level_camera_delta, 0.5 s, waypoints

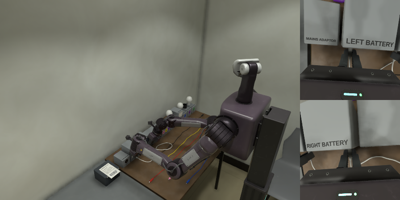R -12 1083 1339, -41 91 3, 61 26 75, 10. L -106 1082 1221, -18 93 31, 63 -13 76, 10. Base. Camera 1132, 0 47 88, 100 1 0

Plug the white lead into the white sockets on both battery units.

R497500502500500502490 L498500501501499501490 B501500499
